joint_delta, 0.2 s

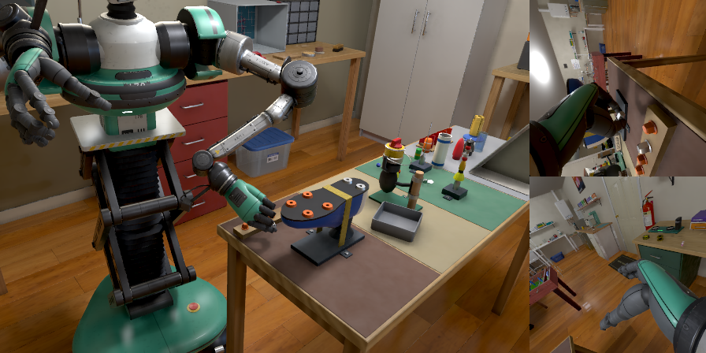R joints 62 64 -35 133 -140 78 -60, 527 -187 408, 63 56 -54, 70 -72 6, 96, tips 15 -12 123, 21 106 124, 4 106 125, -13 107 122, -28 104 102. L joints 84 37 -117 116 18 -103 68, 445 207 45, 11 75 -65, -99 14 -1, 4, tips 15 -33 124, 16 -58 125, 7 -45 62, -10 -43 56, -22 -41 51. Torso joints 264. Base. Camera 1136 -254 614, -75 47 -46, 51 86 5

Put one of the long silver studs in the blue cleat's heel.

L501530529544496472550496t502488497i502512496m500500500r500500500l500500500 B500500500
